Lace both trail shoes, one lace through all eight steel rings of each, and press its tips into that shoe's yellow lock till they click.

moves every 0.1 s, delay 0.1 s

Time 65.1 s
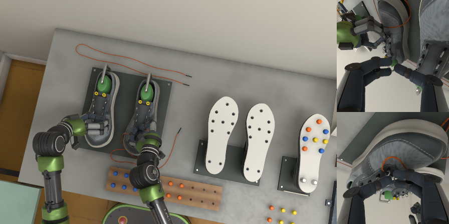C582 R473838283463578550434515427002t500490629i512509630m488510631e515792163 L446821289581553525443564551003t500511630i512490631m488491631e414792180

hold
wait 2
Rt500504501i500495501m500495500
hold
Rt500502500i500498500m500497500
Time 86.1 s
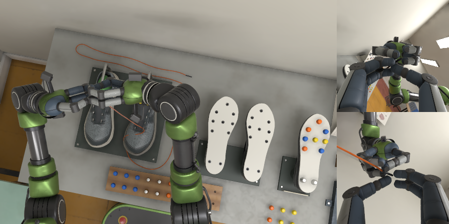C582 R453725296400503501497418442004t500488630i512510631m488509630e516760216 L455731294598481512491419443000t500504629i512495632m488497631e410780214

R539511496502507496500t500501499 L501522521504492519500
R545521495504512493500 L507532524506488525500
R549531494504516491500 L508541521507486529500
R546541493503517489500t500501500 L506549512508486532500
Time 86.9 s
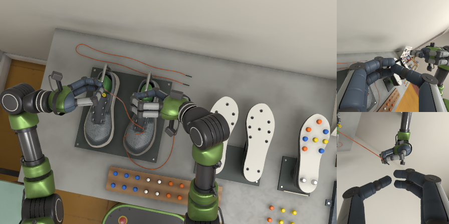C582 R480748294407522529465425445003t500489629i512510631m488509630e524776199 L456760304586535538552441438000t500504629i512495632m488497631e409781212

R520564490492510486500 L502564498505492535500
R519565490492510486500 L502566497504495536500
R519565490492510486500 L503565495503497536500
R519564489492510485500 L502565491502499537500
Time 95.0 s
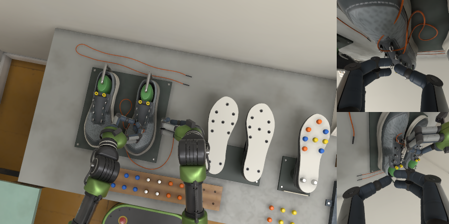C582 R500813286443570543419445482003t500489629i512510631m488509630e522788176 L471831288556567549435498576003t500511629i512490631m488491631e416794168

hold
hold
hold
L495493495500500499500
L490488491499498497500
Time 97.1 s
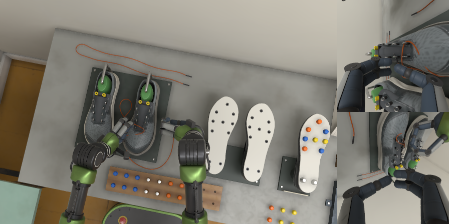C582 R500813286443570543419445482003t500489629i512510631m488509630e522788176 L465832286553552567490582444003t500511629i512490631m488491631e417793176

L497502502461473484500
L498503503460476487500
L499505504464481490500
L501507505471486493500
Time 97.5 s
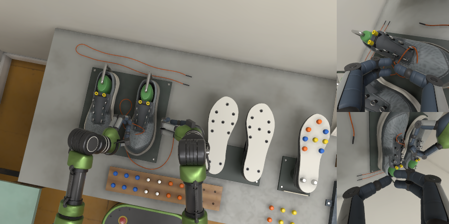C582 R500813286443570543419445482003t500489629i512510631m488509630e522788176 L464833287545571554526548416003t500511629i512490631m488491631e419791189

L504509505482492496500
L505509505491496499500
L506509504
L505509504
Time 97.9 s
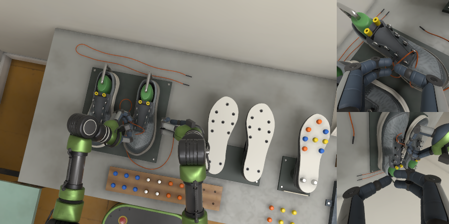C582 R500814286443570543419445482003t500489629i512510631m488509630e522788176 L465837289544579542536527411003t500511629i512490631m488491631e420788196

L504506502
L502503501t500496500i500504500m500504500
L501501501t500501501i500505500m500505500
Li500505500m500505500
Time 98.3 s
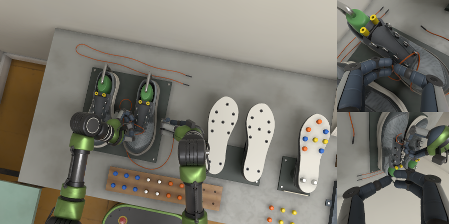C582 R500813286443570543419445482003t500489629i512510631m488509630e522788176 L466839290544579542536527411000t500509628i512491631m488492631e420788197

Li500505500m500505500
Li500500499m500505500
Lt500499500i500501499m500501499
R500499499 Lt500497499i500502498m500501498
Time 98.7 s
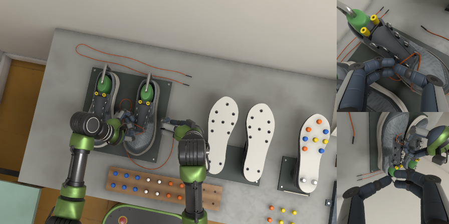C582 R500813286443570543419445482003t500489629i512510631m488509630e522788176 L466838290544579542536527411000t500510628i512495631m488498631e420788197

Lt500496499
Li500503499m500501499
Lt500499500
hold
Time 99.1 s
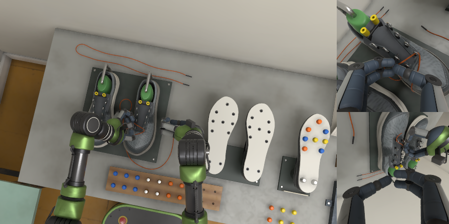C582 R500813286443570543419445482003t500489629i512510631m488509630e522788176 L466839290544579542536527411000t500507627i512495630m488498629e420788197

L501501499500499500500
L501500499497495502500
L502499499494490504500
L502498499492486506500
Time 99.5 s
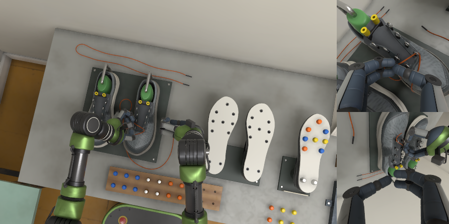C582 R500813286443570543419445482003t500489629i512510631m488509630e522788176 L466839290542580542539526411000t500508627i512496630m488498629e421788197

L503497498491484506500
L503497498491484506500
L503497498491484506500
L502497498490484507500
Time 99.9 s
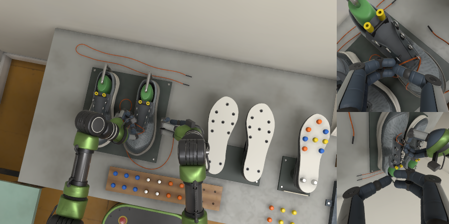C582 R500813286443570543419445482003t500489629i512510631m488509630e522788176 L467838290529587539553520417000t500507627i512496630m488498630e423787198

L502497499491485506500
L502497499493490500500t500499500
L503498498495496494500
L503498499498499492500
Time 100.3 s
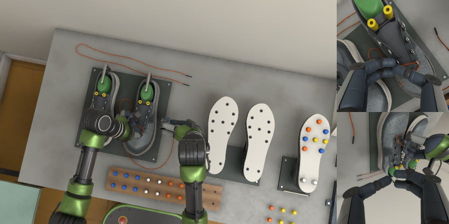C582 R500813286443570543419445482003t500489629i512510631m488509630e522788176 L467838289519592533564514425000t500507627i512497630m488498630e424786200

hold
L502499499t500501501i500500499m500499500
Lt500503502i500497500m500496501
Lt500504502i500495500m500493501
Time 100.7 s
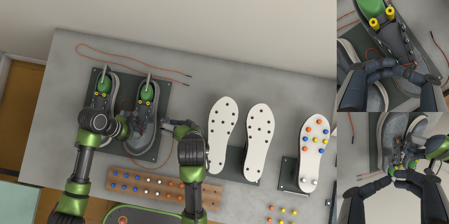C582 R499813286443570543419445482003t500489629i512510631m488509630e522788176 L468838289525591532565509425000t500507627i512496630m488497630e423787200

Lt500504503i500495501
Lt500505503
Lt500506503
Lt500506504i500499500
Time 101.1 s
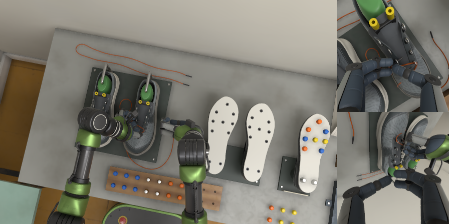C582 R500813286443570543419445482003t500489629i512510631m488509630e522788176 L468837289525591532565509425000t500507627i512491631m488491631e423787200

L502498499t500507504
L500491496
L498484493504502501500t500507504
L497483492516509502500
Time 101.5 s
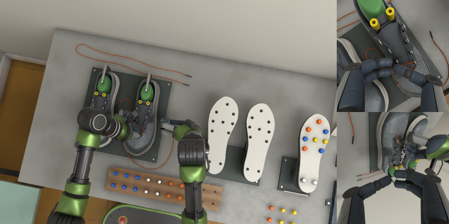C582 R500813286443570543419445482003t500489629i512510631m488509630e522788176 L467836289525591533565509425005t500512630i512491631m488491631e423787199

L498486492530516505500t500499500
L499493493539523508500t500497498
L501496494542527511500t500496498
L502499496540530514500
